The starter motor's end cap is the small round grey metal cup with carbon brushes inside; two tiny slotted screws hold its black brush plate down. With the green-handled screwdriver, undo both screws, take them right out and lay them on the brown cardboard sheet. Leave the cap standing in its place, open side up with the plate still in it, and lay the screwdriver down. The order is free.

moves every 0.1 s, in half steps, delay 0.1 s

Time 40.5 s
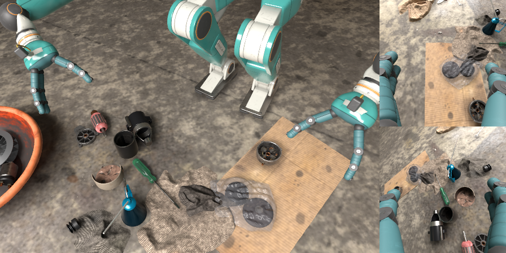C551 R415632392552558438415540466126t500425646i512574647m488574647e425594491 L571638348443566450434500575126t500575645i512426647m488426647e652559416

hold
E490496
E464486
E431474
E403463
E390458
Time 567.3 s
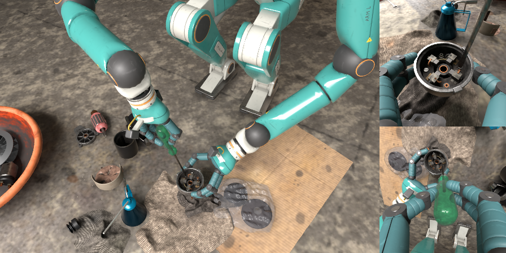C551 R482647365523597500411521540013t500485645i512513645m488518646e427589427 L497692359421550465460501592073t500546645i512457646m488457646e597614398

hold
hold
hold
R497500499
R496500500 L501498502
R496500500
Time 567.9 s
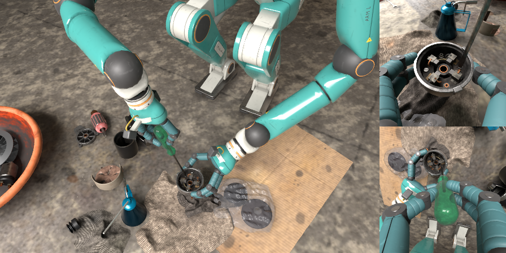C551 R481647364523597500411521540013t500485645i512513645m488518646e427589427 L497692359421550465460501592073t500546645i512457646m488457646e597614398

R496502500
hold
hold
hold
R503498501499494503500
R508498502500492507500
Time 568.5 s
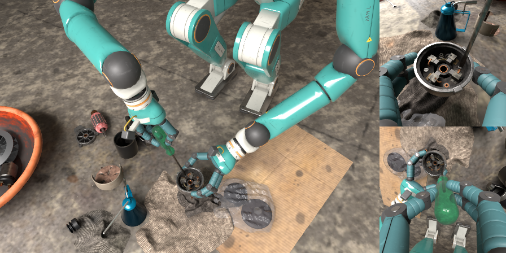C551 R481647365523597500410521539013t500485645i512513645m488518646e427589427 L497692359421550465460501592073t500546645i512457646m488457646e597614398

R526496500502504515500
R543496497502514522500
R554498496502506525500
R554500496502494525500
R537502498501480516500e534486464
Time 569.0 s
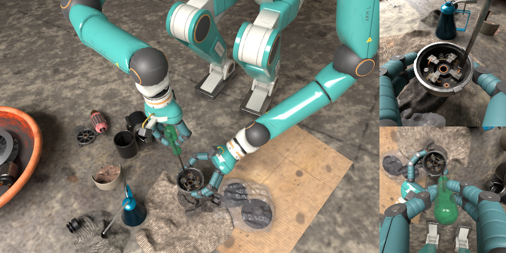C551 R490646364507600501409506542013t500485645i512513645m488518646e437589418 L497692359421550465460501592073t500546645i512457646m488457646e597614398

R513502499502468506500
R502502499500462500500
R500504500499460498500
R498504501502460499500
R501504502502464499500
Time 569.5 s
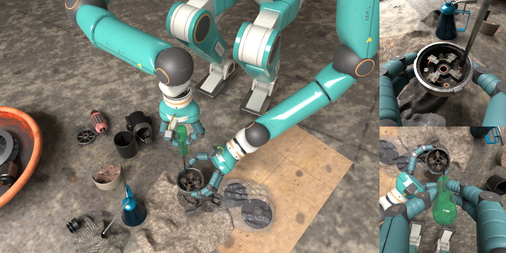C551 R493646364501600502401501512013t500485645i512513645m488518646e438585414 L497692359421550465460501592073t500546645i512457646m488457646e596614398

R501504502500476500500
hold
hold
R500502500501456497500e492484491 L497496499500506500500
R500502500502412499500 L496496498500512500500
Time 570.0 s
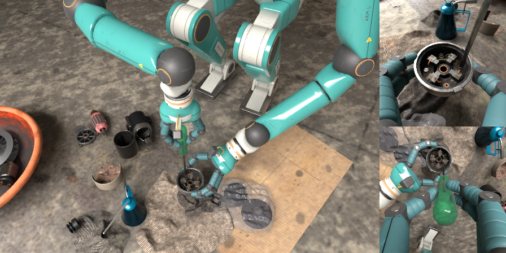C551 R494646364501600502401501485013t500485645i512513645m488518646e438583413 L497692359420550466461502592073t500546645i512457646m488457646e597614396

R500504500502396499500 L497498495501516502500
R501504502502394499500e491472482 L500498496501516502500
R499502503502392499500 L500498496500514500500
R500502504502392499500 L497496499502514499500
R499502503502394499500e493470485 L498498497502516499500
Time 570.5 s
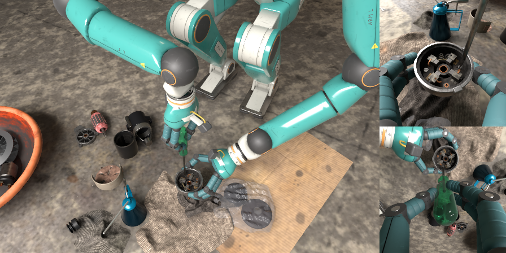C551 R494646364498600502458501409013t500485645i512513645m488518646e436576408 L496692359416550477474502597073t500546645i512457646m488457646e596610381

R499504503502394499500 L498498497501516502500
R499502503502394499500 L498498497501514502500
R499502503502394499500e494472487 L498498497500514500500
R497502502502394499500 L498498497502514499500
R497502502502394499500 L498498497502516499500
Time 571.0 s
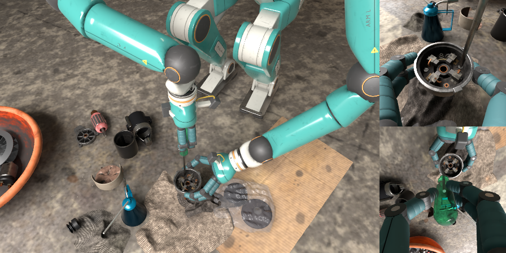C551 R494646365497600500545502411013t500485645i512513645m488518646e434568404 L495692358414549488487502599073t500546645i512457646m488457646e591605368

R498502501502394499500 L498498497500516500500
R498502501500394500500e495472489 L498496497500514500500
R498502501500394500500 L497498499500514500500
R498502501503394501500 L496498498500514500500
R497502499502396499500 L498498497502516499500
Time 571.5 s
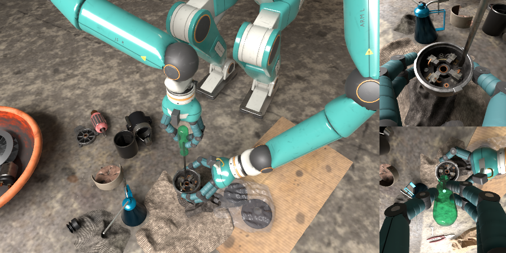C551 R493646365498600498599502489013t500485645i512513645m488518646e433561402 L494692358413550499500502600073t500546645i512457646m488457646e585600359

R497500499502396499500e497474492 L498496497502516499500
R497500499500394500500 L496496498500514500500
R499502498500394500500 L496498498501514502500
R499502498500394500500e502478492 L496500498503514501500
R498502497500394500500 L496498498502514499500
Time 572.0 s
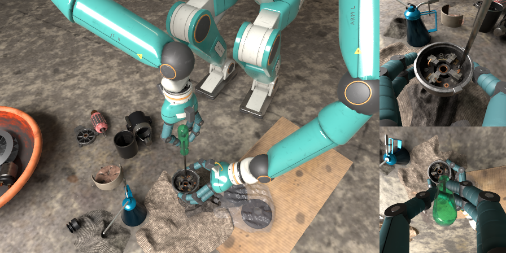C551 R493646365501600497555502584013t500485645i512513645m488518646e433555400 L493692357414549513515501599073t500546645i512457646m488457646e578597354

R499500498503396501500 L497498499500514500500
R501502497503394501500 L496498498500516500500
R502502496500394500500e507486493 L496498500500516500500
R501500497500402500500 L496498498500514500500
R500500500500438500500
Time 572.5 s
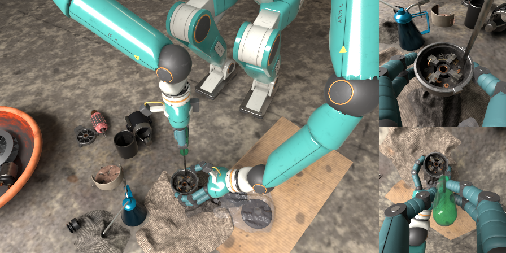C551 R493646364502600500462501593013t500485645i512513645m488518646e435551398 L492692357417549525529502596073t500546645i512457646m488457646e570595352

L500498500
R500494500
R500488500500500500500
R500488500
R500492500500508500500
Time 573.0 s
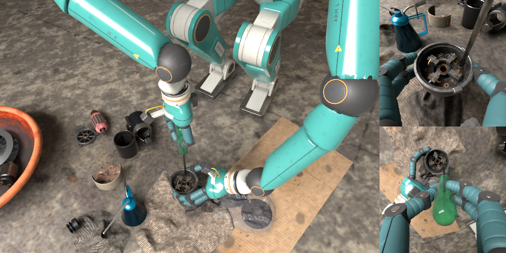C551 R493644364502600500453501588013t500485645i512513645m488518646e434550398 L492692357417549525530501595073t500546645i512457646m488457646e570595351

R500496500499544498500e496494500 L503500501500496500500
R500498500499584498500 L503500501500490500500
R498498501500604500500 L504500502500486500500
R498500504500608500500 L505500504500486500500
R499500503499608498500 L504500502500486500500
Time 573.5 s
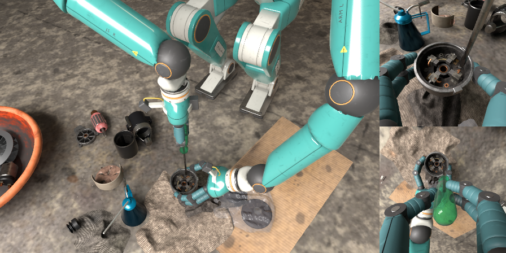C551 R492644365502600498524501597013t500485645i512513645m488518646e432552399 L493692358415549518521501598073t500546645i512457646m488457646e575596352

R499500503499606498500e495516508 L504500502500486500500
R499500503502606499500 L504500502500486500500
R498500501501608497500 L504498502500486500500
R497500502501608497500e494518509 L504500502500486500500
R497500502501608497500 L504500502500486500500
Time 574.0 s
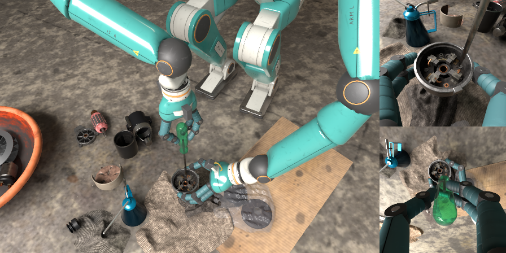C551 R492644365501600497591500541013t500485645i512513645m488518646e431557402 L493692358414550507509501600073t500546645i512457646m488457646e582598356

R498500501502608496500 L504498502500488500500
R498500501502606496500 L504498502500488500500
R497500499503606498500e498520511 L504500502501486502500
R496500500505606497500 L502500503500486500500
R496500500504608495500 L502498503500486500500
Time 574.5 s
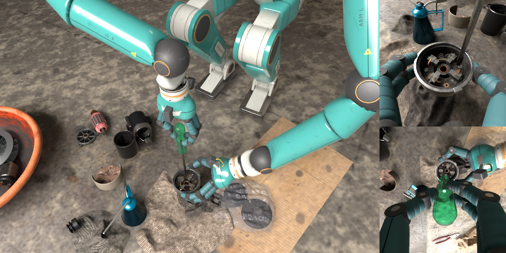C551 R491644365502600499583498444013t500485645i512513645m488518646e430563405 L494692358413550497497501600073t500546645i512457646m488457646e588602362

R494500499504608495500e492524517 L504498502500486500500
R493500497506606494500 L504500502500486500500
R492500498507606496500 L502500503498486501500
R491502501508608495500e491524520 L504500502500486500500
R491502501508606495500e490522521 L502498503501488502500
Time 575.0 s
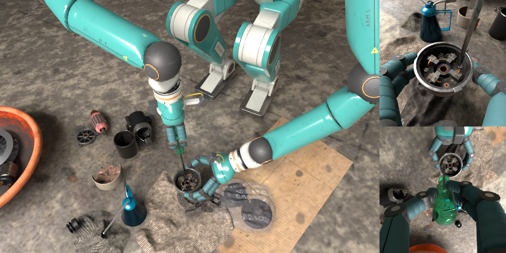C551 R490644365506600501497501400013t500485645i512513645m488518646e428571410 L495692359415550485484501599073t500546645i512457646m488457646e594606372

R490502499510606494500e491524523 L501498502500488500500
R490500499510606494500t500528485m500472486e492524524 L504500502500486500500e511514540
R487500499512606493500e491526527 L504500502500486500500
R486502500512606493500e490528530 L502498503498486501500
R487504501515606493500e490526530 L502500503498486501500
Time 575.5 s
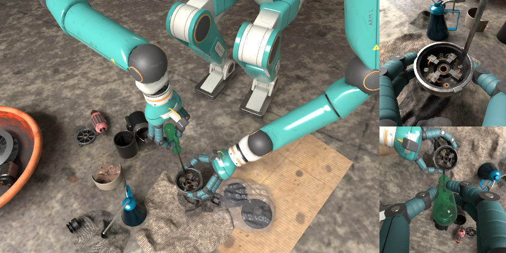C551 R487644365515599502415513449013t500485645i512513645m488518646e425578417 L496692359417550475472501596073t500546645i512457646m488457646e597611384

R488502503516606492500e492524529 L504500502500486500500
R485502502518606491500e493526530 L503500501500486500500
R487502501516598492500e496526531 L504500502500488500500
R491502501511560495500e498516520 L503498501500492500500
R498500501503522498500e499506506
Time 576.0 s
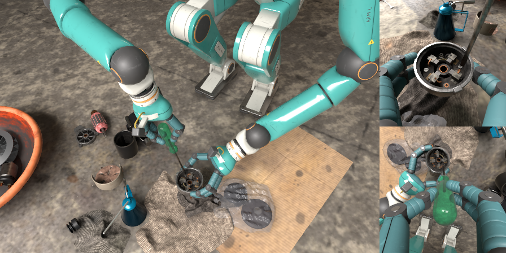C551 R483645365523597499411521540013t500485645i512513645m488518646e424584424 L497692359421550465461501592073t500546645i512457646m488457646e597614396

hold
hold
R499502498500496500500
R499504498
R500506500
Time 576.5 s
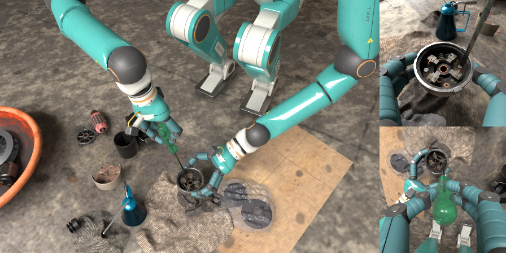C551 R483646365523597499412521543013t500485645i512513645m488518646e424584424 L497692359421550465460501592073t500546645i512457646m488457646e597614397

R500506500
L500500500
hold
R500502500498500501500
hold
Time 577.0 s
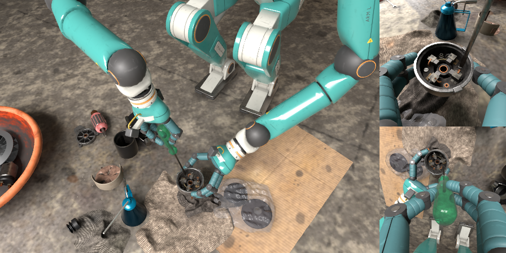C551 R483646365523597499412521543013t500485645i512513645m488518646e424584425 L497692359421550465460502592073t500546645i512457646m488457646e597614396

hold
R503500501498496501500
R507500500497492507500
R522500498500502514500
R538498497504514521500
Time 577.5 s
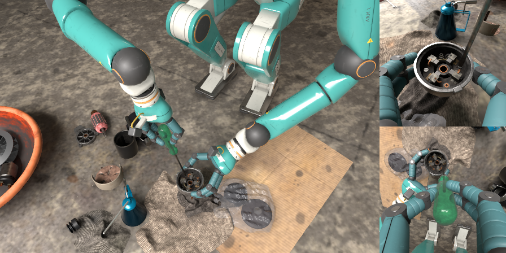C551 R485646365518598498410517541013t500485645i512513645m488518646e426584422 L497692359421550465460502592073t500546645i512457646m488457646e597614396

R544498496503508524500
R542502495501494523500
R524502497501478516500
R509502499502468506500
R500502500500464500500e496484490
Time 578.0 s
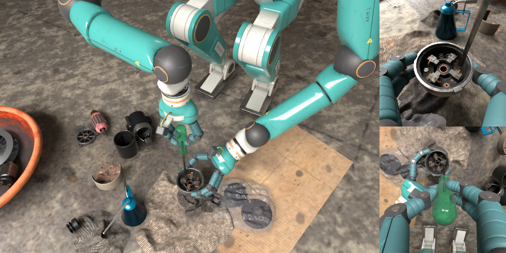C551 R493646364502600500405502532013t500485645i512513645m488518646e436583414 L497692359421550465460502592073t500546645i512457646m488457646e597614397

R500502500500460500500
R498502501500460500500
R501504502502464499500
R498504501500478500500
hold
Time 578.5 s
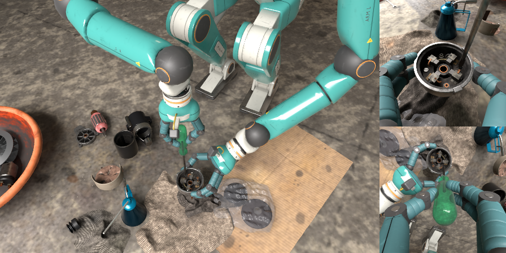C551 R493646364502600500400502501013t500485645i512513645m488518646e435580412 L497692359421550465460502592073t500546645i512457646m488457646e597614396

R498502501500498500500
hold
R500502500500492500500
R500502500500456500500 L498498501501506502500
R500502500502416499500e493474485 L497498499501512502500
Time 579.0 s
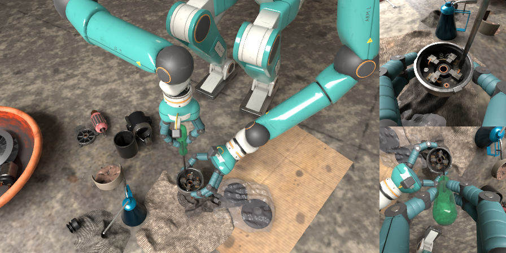C551 R494646364501600501402501478013t500485645i512513645m488518646e435579411 L496692359420549467463502593073t500546645i512457646m488457646e597613394

R500504500502398499500 L498498494500514500500
R500502500502392499500 L498498497500514500500
R501502502502392499500e497470483 L498496497500516500500
R499502503502394499500 L498498497502516499500
R499502503502394499500 L498498497503514501500
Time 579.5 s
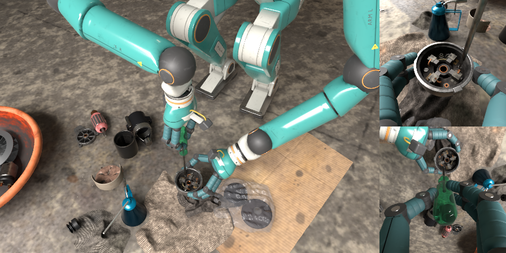C551 R494646364500600502456502410013t500485645i512513645m488518646e434571406 L496692359416550477475502597073t500546645i512457646m488457646e596609379

R499502503502392499500e499474487 L498498497501514502500
R499502503500392500500 L498498497500514500500
R499502503500394500500 L498496497502516499500
R498502501502396499500e500476488 L498496497500516500500
R498502501502394499500 L498498497500514500500
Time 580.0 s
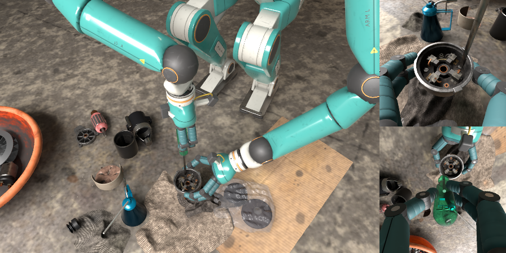C551 R493646365498600501552502415013t500485645i512513645m488518646e434564403 L495692358414550489488502599073t500546645i512457646m488457646e591604367

R498502501502394499500 L496498498502514499500
R498502501502394499500e501476490 L498498497502514499500
R498502501500394500500 L498498497501514502500
R498500501500394500500 L498496497501516502500
R497500499500394500500 L496498498500516500500
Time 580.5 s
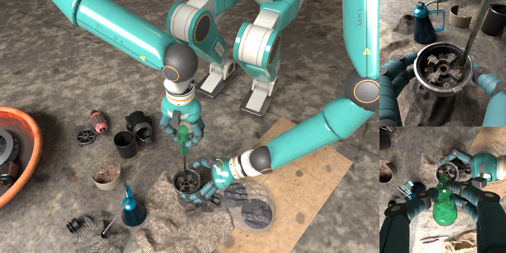C551 R493646365498600499600502498013t500485645i512513645m488518646e434558401 L494692358413549501502501600073t500546645i512457646m488457646e584600359

R497502499500394500500e501474490 L496498498500514500500
R497502499503394501500 L497498499502514499500
R499500498503394501500 L496496498502514499500
R499502498500394500500 L498498497500514500500
R499502498500394500500e501482494 L496498498500516500500
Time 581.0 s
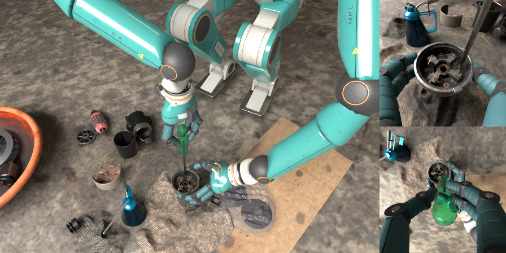C551 R493646365500600498547502588013t500485645i512513645m488518646e434553399 L493692357414550514517501599073t500546645i512457646m488457646e578597354

R499502498500394500500 L496498498500516500500
R501500497500394500500 L496498498500514500500
R499502498500394500500e506484494 L497498499502514499500
R501500497500402500500 L497498499502514499500
R501500497500438500500
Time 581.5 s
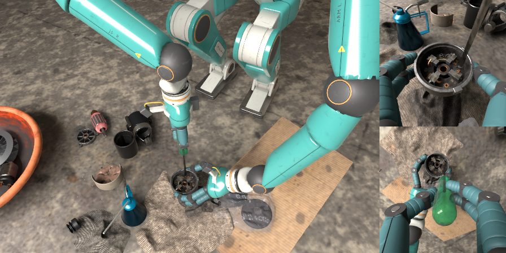C551 R492646364502600498457502590013t500485645i512513645m488518646e435548397 L492692357417550525530501596073t500546645i512457646m488457646e570594351

R502500499500478500500
R500494500 L500498500
R501490502
R500488500
R502490499500506500500
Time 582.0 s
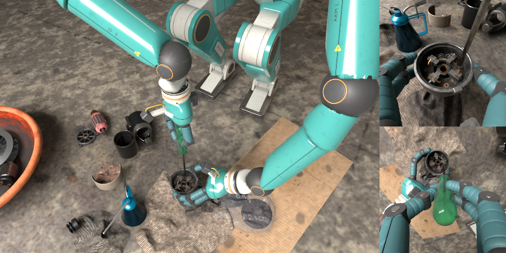C551 R492644364502600498453502588013t500485645i512513645m488518646e435547397 L492692357417550525530501596073t500546645i512457646m488457646e570594351

R500494500500544500500 L503500501500496500500
R498498501500586500500m500473487 L503500501500490500500
R497500502500604500500e496512505 L504500502500486500500
R499500503499606498500 L504500502500486500500
R499500503499608498500e496514505 L506500501500486500500
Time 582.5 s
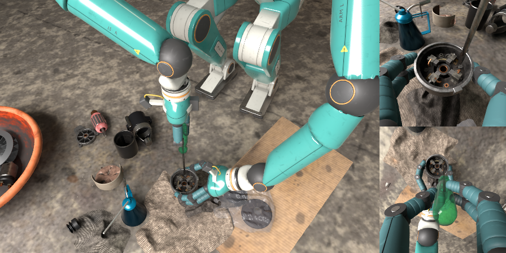C551 R492644365501600498534502594013t500485645i512513645m488518646e434550398 L493692357415550517520501598073t500546645i512457646m488457646e574595352

R497502502500608500500 L504500502500486500500
R499500503501606497500 L502498503500486500500
R499500503501606497500e494518509 L504498502500488500500
R498500501501608497500 L504500502500488500500
R498500501501608497500 L504500502498486501500
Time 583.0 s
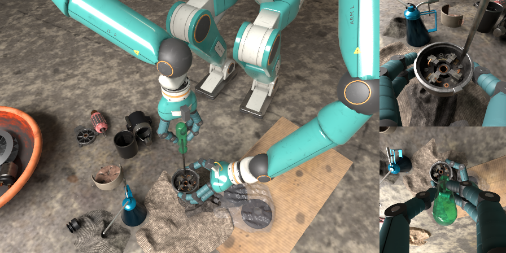C551 R492644365500600498595500531013t500485645i512513645m488518646e432555400 L493692358414550507509501600073t500546645i512457646m488457646e581598356

R497500502502606496500e492518510 L504500502498486501500
R496500500502606496500 L504498502500486500500
R496500500503608498500 L502498503501486502500
R496500500505608497500e491520513 L504500502500486500500
R496500500504606495500 L502500503500486500500
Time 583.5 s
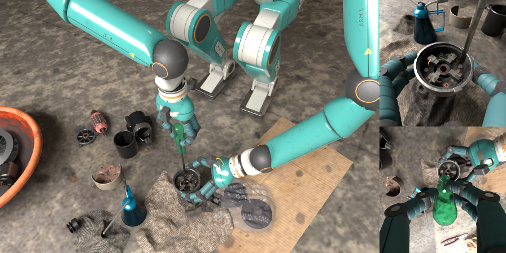C551 R491644365503600501570498429013t500485645i512513645m488518646e430560404 L494692358414550494494501600073t500546645i512457646m488457646e588602362

R494500499504606495500 L504500502500486500500
R493500500506606494500e487520517 L502498503501488502500
R492500498506606494500 L502498503501488502500
R493500500508608495500 L504500502500486500500
R491502501510608494500e488522522 L504500502500486500500
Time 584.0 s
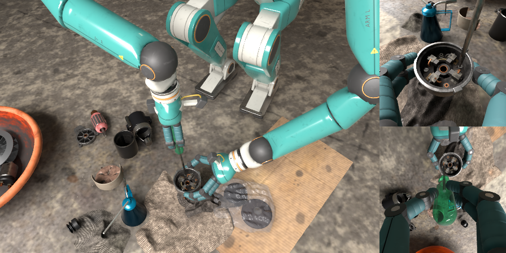C551 R489644365509600502487503401013t500485645i512513645m488518646e426567409 L495692359415550485483501599073t500546645i512457646m488457646e593606371

R490502499510606494500e486518523 L502498503500486500500
R489500498510606494500e488520522 L504500502500486500500
R488502500512606493500e487524525 L502500503498486501500
R487502501512606493500e487526527 L503498501498486501500
R487502501514606491500e488526529 L504498502500486500500
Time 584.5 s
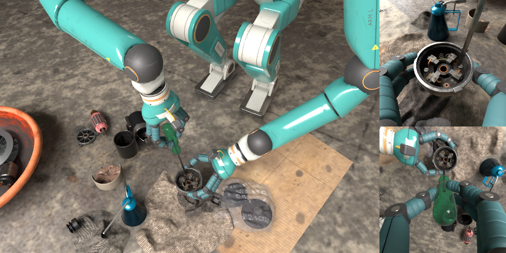C551 R486644365517598500407516468013t500485645i512513645m488518646e423573416 L496692359417549473469501595073t500546645i512457646m488457646e597611384

R487502501516604492500e489524528 L504500502500486500500
R485502502518604491500e492524529 L502500503500486500500e500512545
R487502501516598492500e494524528 L503500501500488500500
R493502500511562495500e496514517 L501498502500492500500
R497502499503522498500
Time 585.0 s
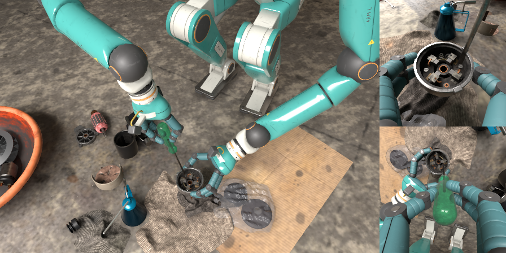C551 R483645365523597498412521542013t500485645i512513645m488518646e421579422 L497692359421550465460501592073t500546645i512457646m488457646e597613395

R500500500
hold
hold
R499500503502498499500 L502500499
R499502503
R499502503
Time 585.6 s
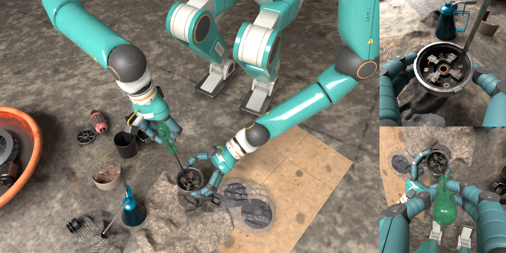C551 R483645365523597498413522543013t500485645i512513645m488518646e420579423 L497692359421550465460501592073t500546645i512457646m488457646e597613395

hold
hold
hold
R499500498500498500500
R498504497
R499506498
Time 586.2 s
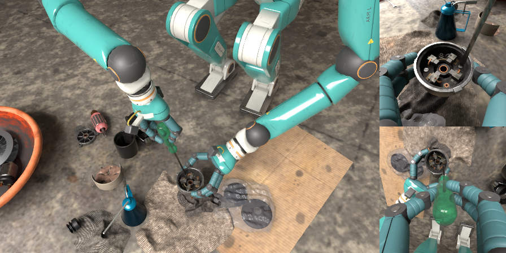C551 R483646365523597498412522542013t500485645i512513645m488518646e420579423 L497692359421550465460501592073t500546645i512457646m488457646e597613395

R500506500
hold
hold
hold
R504500500499496503500
R512500500500492507500
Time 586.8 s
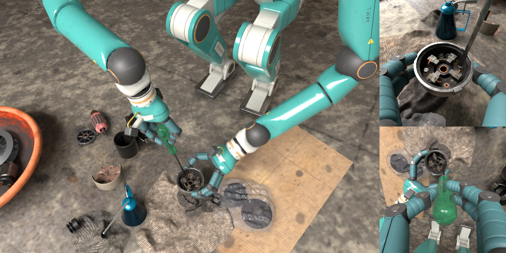C551 R483646365523597498412522542013t500485645i512513645m488518646e421579422 L497692359421550465460501592073t500546645i512457646m488457646e597614395

R525500498502502515500
R536500496504514521500
R543500497503508524500
R540502496503494524500
R525504498501480516500
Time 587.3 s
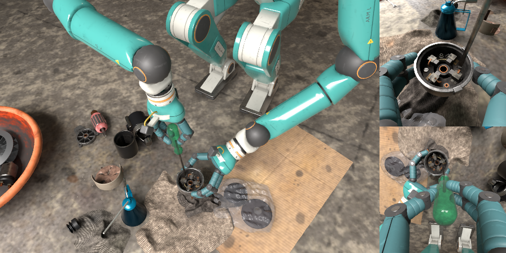C551 R491646365507600500410506544013t500485645i512513645m488518646e432579413 L497692359421550465460502592073t500546645i512457646m488457646e597614395

R509504499500468507500
R500504500501462502500e501486490
R500504500500462500500 L500496500
R498504501500462500500
R498504501500464500500
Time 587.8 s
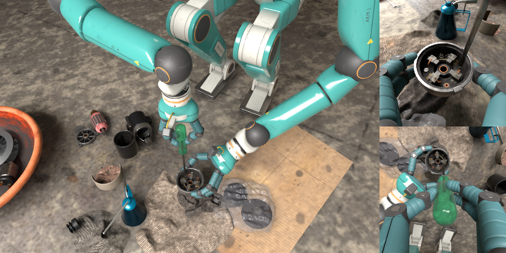C551 R493645364502600501401502515013t500485645i512513645m488518646e433576410 L497692359421550464460502592073t500546645i512457647m488457646e597614395

R498504501500476500500
hold
hold
R501504502503456501500e501486490 L499496498501506502500
R501504502503412501500 L498498497501512502500
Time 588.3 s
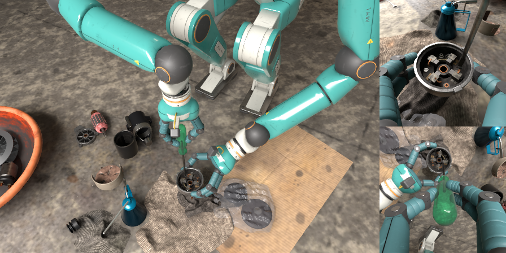C551 R493645364502600501400502496013t500485645i512513645m488518646e433574408 L497692360421550465460501592073t500546645i512457646m488457646e597613393

R500504500500396500500e501472483 L498498497500516500500
R501504502500394500500 L499498498500516500500
R501504502502392499500 L498496497500514500500
R499504503502392499500e500478488 L500496496503514501500
R499504503500392500500 L498496497503516501500
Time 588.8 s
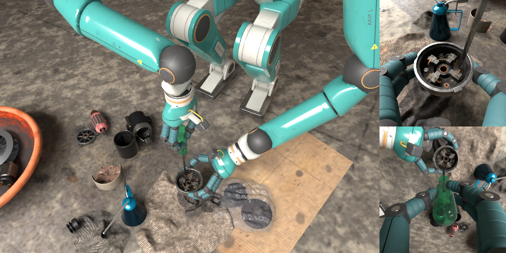C551 R493646365500600502447502415013t500485645i512513645m488518646e434567404 L496692359417550476473502596073t500546645i512457646m488457646e596609378

R499504503500394500500e503476486 L497496495500514500500
R500504504503394501500 L496498498500514500500
R499504503503392501500 L496498498501516502500
R498504501500392500500e501478490 L500496496503516501500
R498502504500392500500 L500496496502514499500
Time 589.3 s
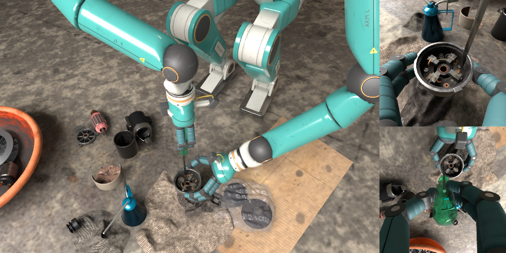C551 R493646365498600500552501415013t500485645i512513645m488518646e434561401 L495692358414549489489501599073t500546645i512457646m488457646e590604366

R497502502500392500500 L498496497500514500500
R497504502502394499500e502478492 L497498499500514500500
R496504500503394501500 L496498498502514499500
R497502499501392502500 L498498497502516499500
R497504499500392500500e500480493 L498498497500516500500
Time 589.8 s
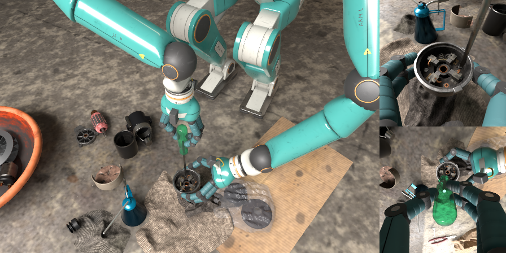C551 R493646365498600499599502487013t500485645i512513645m488518646e434555399 L494692358413550500500501600073t500546645i512457646m488457646e584599358

R497502499500392500500 L498496497500514500500
R497502499501394502500 L496496498503514501500
R497502499501394502500 L496498498503514501500
R499504498502392499500e504484495 L494498499500514500500
R499504498502392499500t500529484m500473488 L499498498500514500500
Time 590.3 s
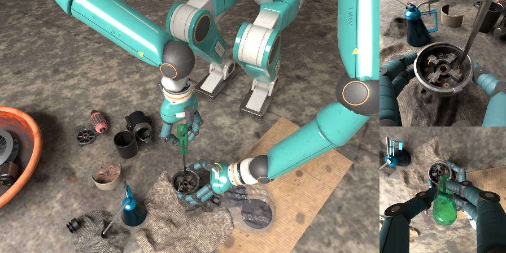C551 R492646365500600498556502583013t500485645i512513645m488518646e435550398 L493692357414550513515502599073t500546645i512457646m488457646e577596353

R499502498500392500500 L496496498500516500500
R499502498501392502500e507486493 L496498498502516499500
R499502498501394502500 L496498498502514499500
R501502497500400500500e507486493 L497498499500512500500
R500502500500436500500 L498498501500508500500
